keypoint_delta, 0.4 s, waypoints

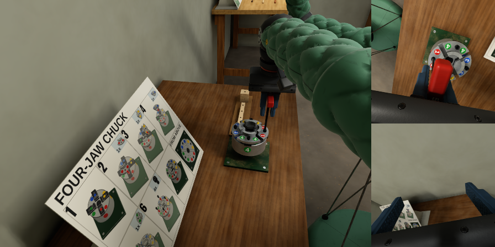R 175 108 996, -94 29 -15, -3 37 93, 110. L 191 422 577, 0 100 1, -98 0 22, 15. Camera 1416, -5 61 79, 100 8 0

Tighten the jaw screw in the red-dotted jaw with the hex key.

R500500500500500500500500500 L500501500527500509476500488
